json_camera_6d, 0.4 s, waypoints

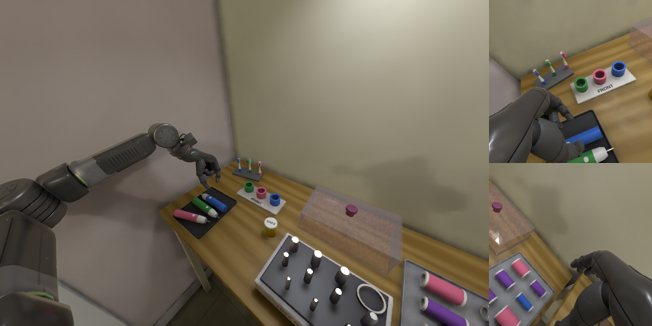R 479 157 140, 7 83 55, 41 -53 74, 96, tips 15 -12 123, 21 106 124, 4 106 125, -13 107 122, -28 104 102. L -117 68 584, 22 94 26, -60 34 -72, 20, tips 15 -22 125, 15 -72 126, 6 -44 74, -10 -40 66, -21 -39 59. Base. Head 24 25. Camera 499, -7 -83 -55
{"right": {"position": [0.479, 0.157, 0.140], "rotation": [-0.911, -0.174, 0.375, 0.407, -0.529, 0.745], "gripper": 0.096, "thumb": [0.015, -0.012, 0.123], "index": [0.021, 0.106, 0.124], "middle": [0.004, 0.106, 0.125], "ring": [-0.013, 0.107, 0.122], "little": [-0.028, 0.104, 0.102]}, "left": {"position": [-0.117, 0.068, 0.584], "rotation": [0.766, 0.000, -0.643, -0.605, 0.337, -0.722], "gripper": 0.020, "thumb": [0.015, -0.022, 0.125], "index": [0.015, -0.072, 0.126], "middle": [0.006, -0.044, 0.074], "ring": [-0.010, -0.040, 0.066], "little": [-0.021, -0.039, 0.059]}, "base": [0.000, 0.000, 0.000], "head": [0.426, 0.433]}

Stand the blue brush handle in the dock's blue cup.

{"right": {"position": [0.479, 0.157, 0.140], "rotation": [-0.911, -0.175, 0.374, 0.407, -0.528, 0.745], "gripper": 0.096, "thumb": [0.015, -0.012, 0.123], "index": [0.021, 0.106, 0.124], "middle": [0.004, 0.106, 0.125], "ring": [-0.013, 0.107, 0.122], "little": [-0.028, 0.104, 0.102]}, "left": {"position": [-0.130, 0.116, 0.632], "rotation": [0.744, -0.021, -0.668, -0.630, 0.313, -0.711], "gripper": 0.022, "thumb": [0.015, -0.021, 0.125], "index": [0.015, -0.073, 0.126], "middle": [0.006, -0.044, 0.075], "ring": [-0.010, -0.041, 0.065], "little": [-0.021, -0.039, 0.060]}, "base": [0.000, 0.000, 0.000], "head": [0.426, 0.433]}
